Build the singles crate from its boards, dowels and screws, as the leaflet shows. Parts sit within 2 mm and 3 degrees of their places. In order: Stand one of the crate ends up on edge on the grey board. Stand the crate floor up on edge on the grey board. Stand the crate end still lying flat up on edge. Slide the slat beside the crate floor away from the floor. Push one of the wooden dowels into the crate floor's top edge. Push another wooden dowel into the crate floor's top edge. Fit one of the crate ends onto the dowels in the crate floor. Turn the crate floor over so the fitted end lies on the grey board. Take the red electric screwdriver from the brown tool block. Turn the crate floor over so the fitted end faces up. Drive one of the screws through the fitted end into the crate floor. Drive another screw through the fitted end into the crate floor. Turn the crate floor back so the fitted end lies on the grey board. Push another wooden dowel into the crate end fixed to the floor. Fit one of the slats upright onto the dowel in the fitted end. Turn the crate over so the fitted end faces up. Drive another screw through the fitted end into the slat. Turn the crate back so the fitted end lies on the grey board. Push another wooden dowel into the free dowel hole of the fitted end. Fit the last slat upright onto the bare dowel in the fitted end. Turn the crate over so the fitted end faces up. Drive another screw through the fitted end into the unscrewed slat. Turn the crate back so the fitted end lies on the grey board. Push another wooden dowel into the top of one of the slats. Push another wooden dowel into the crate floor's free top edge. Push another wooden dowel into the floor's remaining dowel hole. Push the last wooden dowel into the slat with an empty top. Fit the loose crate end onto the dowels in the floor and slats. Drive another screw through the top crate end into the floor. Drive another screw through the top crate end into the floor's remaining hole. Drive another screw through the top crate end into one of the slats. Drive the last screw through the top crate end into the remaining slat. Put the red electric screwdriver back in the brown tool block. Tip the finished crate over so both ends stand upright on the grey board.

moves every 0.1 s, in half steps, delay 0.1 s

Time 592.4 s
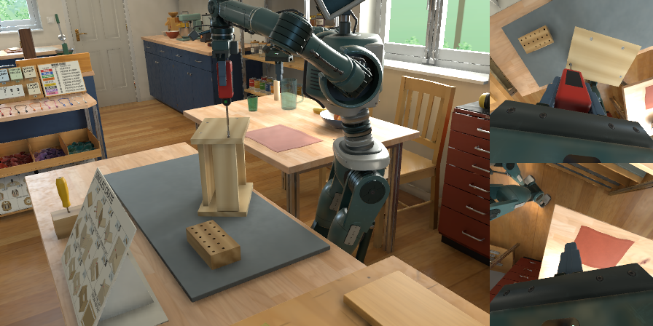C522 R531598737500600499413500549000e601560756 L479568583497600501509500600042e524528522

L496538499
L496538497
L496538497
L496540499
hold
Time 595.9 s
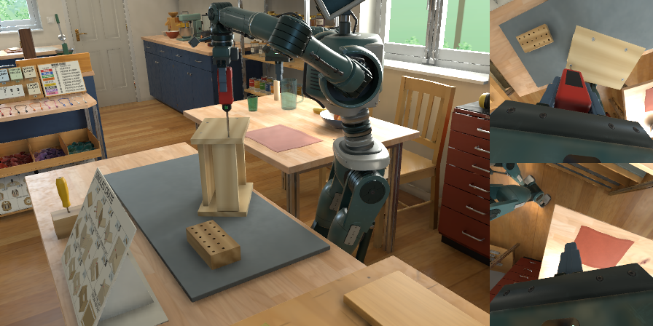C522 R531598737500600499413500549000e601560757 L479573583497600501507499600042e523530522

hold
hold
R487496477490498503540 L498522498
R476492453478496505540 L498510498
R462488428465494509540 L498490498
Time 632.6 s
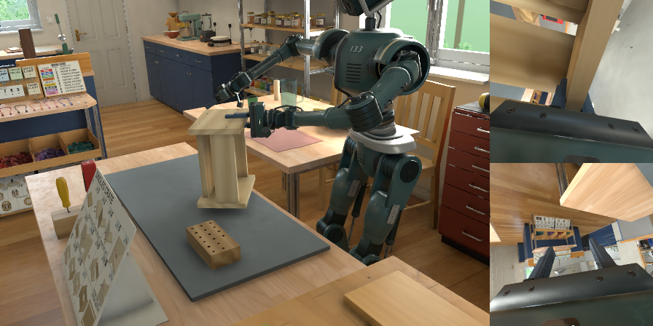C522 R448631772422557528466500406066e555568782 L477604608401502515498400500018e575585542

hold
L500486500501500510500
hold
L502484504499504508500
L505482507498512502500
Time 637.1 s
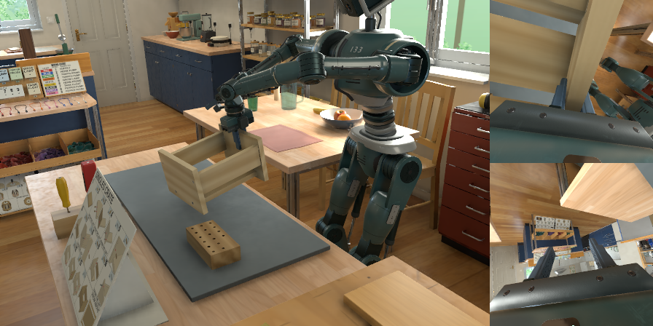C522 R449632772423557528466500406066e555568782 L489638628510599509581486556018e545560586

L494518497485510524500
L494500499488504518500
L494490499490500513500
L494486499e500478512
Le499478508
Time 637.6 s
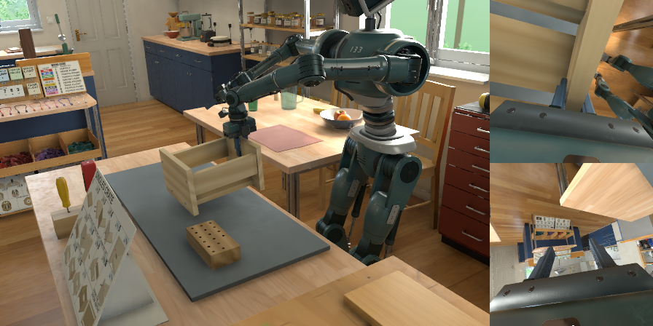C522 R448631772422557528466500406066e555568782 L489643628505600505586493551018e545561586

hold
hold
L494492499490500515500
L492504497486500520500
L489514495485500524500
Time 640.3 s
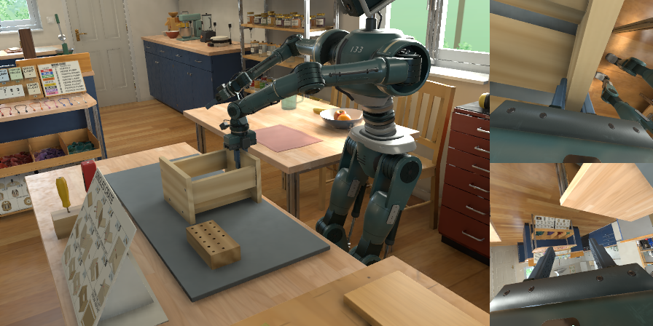C522 R449631772422557528466500406066e555568782 L488655628500600501586500551018e544568589

L504508503498500502500
hold
L505508505500500500500
hold
hold
L500490500499498506500
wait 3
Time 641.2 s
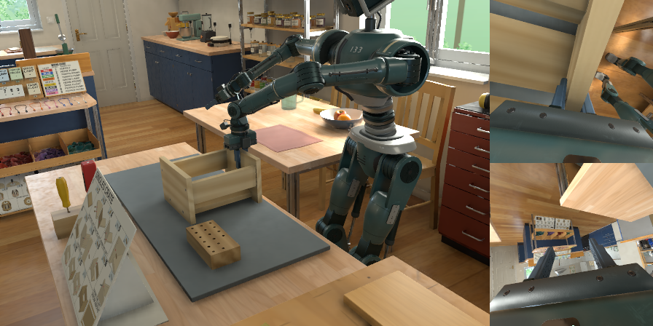C522 R448632772422557528466500406066e555568782 L488655628500600501586500551018e545568589

hold
L502488500
hold
hold
hold
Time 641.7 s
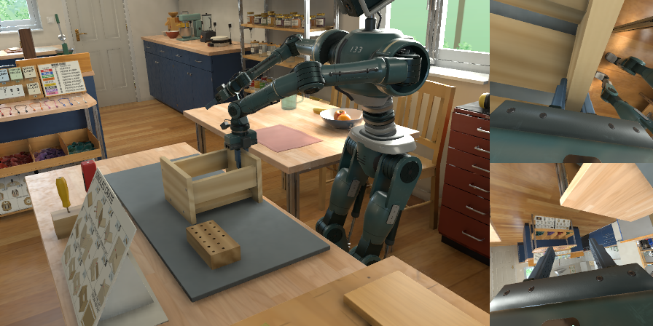C522 R448631772422557528466500406066e555568782 L489655627500600501586499551018e545567588

L496492501
L496502501500500502526
hold
hold
hold
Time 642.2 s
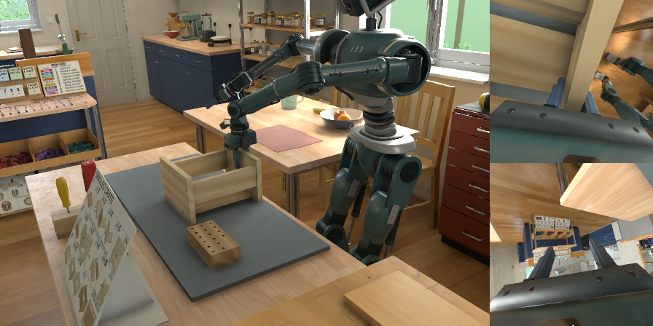C522 R449631772422557528466500406066e555568782 L488654628500600501586499551032e545568589

hold
hold
L502494502499500496500
L502482504499500492500
L502460504
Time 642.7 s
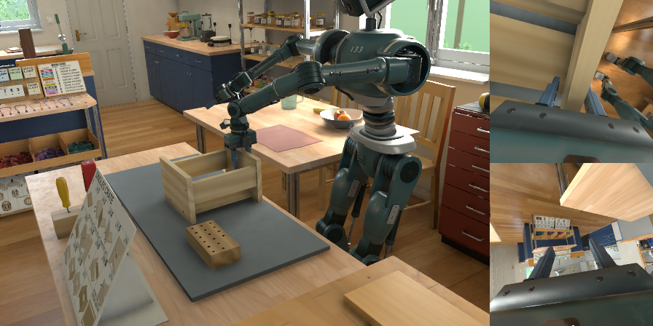C522 R449631772422557528466500406066e554568782 L488654628501600501586498551044e545568589

L500432502
L506414499
L516410498
L532410496
L548410496
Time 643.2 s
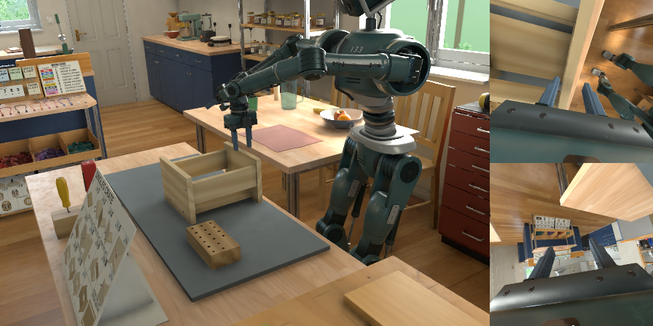C522 R449631772422557528466500406066e555568782 L491634628503600500586498551044e546557586

L554416497
L548428498
L534450498e522458481
L516476500
hold
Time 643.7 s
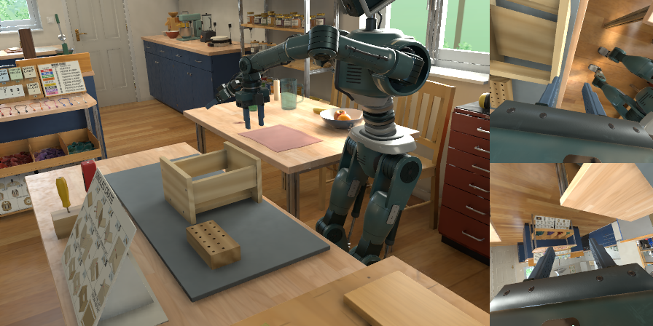C522 R449631772422557528466500406066e555568782 L502616627502600500586498551044e552541577

L500502500
hold
hold
hold
L500500500
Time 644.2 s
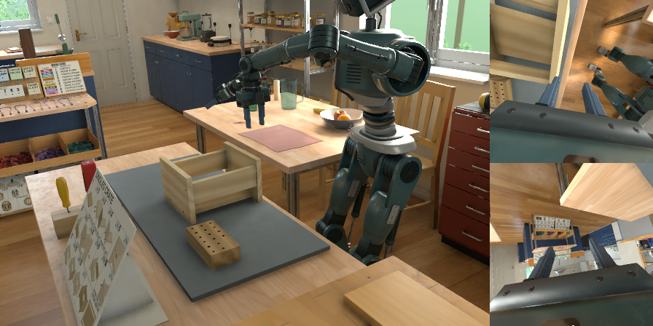C522 R449631772422557528466500406066e555568782 L502616627503600500586497551044e553540577

hold
hold
hold
hold
hold
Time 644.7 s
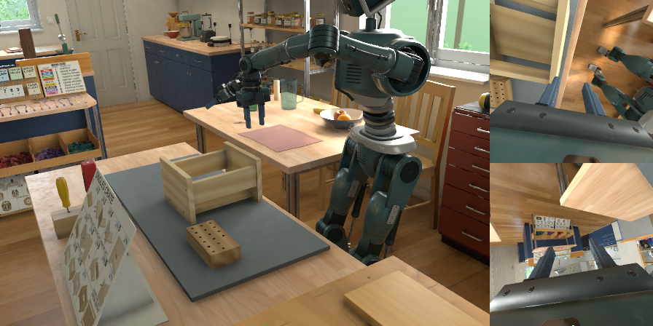C522 R449631772422557528466500406066e555568782 L502616627503600500586497551044e553540577

done
